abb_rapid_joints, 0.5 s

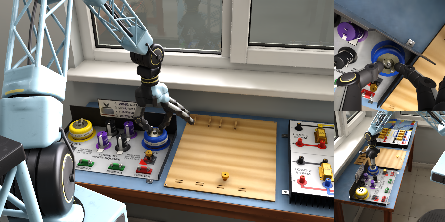R joints -32 43 -25 109 28 33 37, 683 130 66, 3 -2 -100, 68 -73 4, 22, tips 0 -24 176, 30 124 158, 0 21 178, -30 124 157. Torso joints 504. Base. Camera -294 -512 841, 73 44 -52, 49 -87 -4
MoveAbsJ [-31.7,42.8,-24.8,108.6,27.7,33.4,36.8], vmax, fine, tool0;
g_MoveTo 22.3;
Set_thumb [0.0,-24.2,175.8];
Set_index [30.3,124.1,157.5];
Set_middle [0.0,21.3,177.7];
Set_ring [-30.3,123.9,157.4];
Set_torso [504.4];
Set_base [0.0,0.0,0.0];

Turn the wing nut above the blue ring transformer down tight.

MoveAbsJ [-32.0,42.8,-25.2,108.6,28.1,33.6,38.1], vmax, fine, tool0;
g_MoveTo 10.0;
Set_thumb [0.0,-19.6,174.9];
Set_index [30.3,112.1,166.9];
Set_middle [0.0,13.8,176.2];
Set_ring [-30.3,109.3,168.9];
Set_base [0.1,0.0,0.0];
